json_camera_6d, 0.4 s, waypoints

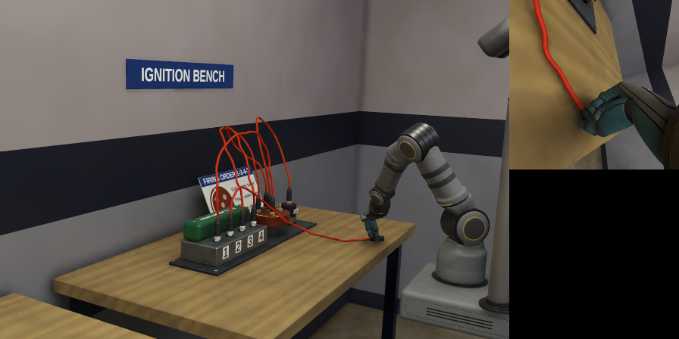R 414 234 1979, 25 93 26, -26 -19 95, 13, tips 13 26 105, 18 52 105, 3 52 106. Base. Camera 556, 3 -99 -16
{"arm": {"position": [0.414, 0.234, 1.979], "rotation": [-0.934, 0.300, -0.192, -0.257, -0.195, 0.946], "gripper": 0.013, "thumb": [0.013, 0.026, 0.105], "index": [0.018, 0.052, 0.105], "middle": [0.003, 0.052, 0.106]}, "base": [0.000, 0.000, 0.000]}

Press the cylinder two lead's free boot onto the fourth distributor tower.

{"arm": {"position": [0.414, 0.227, 1.981], "rotation": [-0.940, 0.287, -0.185, -0.248, -0.202, 0.947], "gripper": 0.000, "thumb": [0.015, 0.049, 0.096], "index": [0.017, 0.038, 0.100], "middle": [0.004, 0.047, 0.103]}, "base": [0.000, 0.000, 0.000]}
